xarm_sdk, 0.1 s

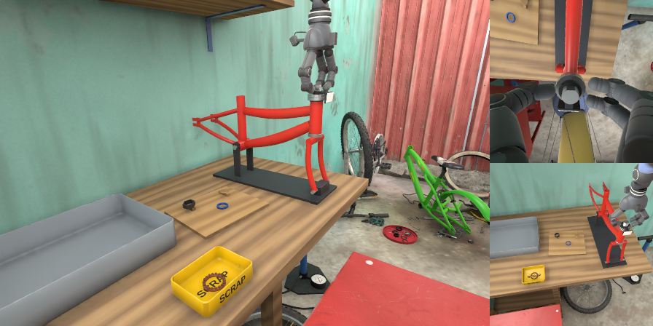R 688 -178 1103, 2 -1 -100, -32 -95 1, 46, tips 0 -35 159, 15 34 160, -15 34 161. Base. Camera 586 673 1169, 35 -88 -32, -93 -35 -4
arm.set_servo_cartesian([687.9, -178.4, 1103.2, 179.6, -1.1, -18.9])
arm.set_gripper_position(259)
arm.move_thumb(0.0, -35.3, 158.6)
arm.move_index(15.2, 33.6, 160.5)
arm.move_middle(-15.2, 33.5, 160.7)
base.move(0.0, 0.0, 0.0)

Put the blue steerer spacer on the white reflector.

arm.set_servo_cartesian([688.4, -178.6, 1116.6, 179.6, -1.1, -18.9])
arm.set_gripper_position(255)
arm.move_thumb(0.0, -35.8, 158.7)
arm.move_index(15.2, 32.6, 159.5)
arm.move_middle(-15.2, 32.5, 159.7)
